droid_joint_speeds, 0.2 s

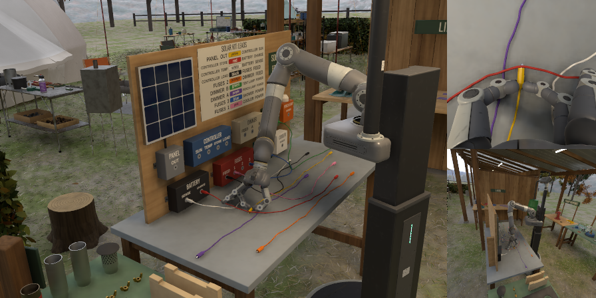R joints -12 65 28 117 -19 -1 10, 346 377 8, -15 41 -90, 84 53 10, 6, tips 0 -17 158, 30 117 164, 0 12 161, -30 118 162. Torso joints 897. Base. Camera -923 1364 851, 78 -53 -33, -57 -82 -4

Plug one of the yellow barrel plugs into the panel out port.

[0.00, 0.01, 0.00, -0.02, 0.00, 0.01, 0.00, 1.00, 0.000, 0.000, 0.000, 0.000, -0.016, 0.009, 0.000, 0.000, 0.000, 0.000, -0.023, 0.021, 0.000, 0.000, 0.000, 0.00]
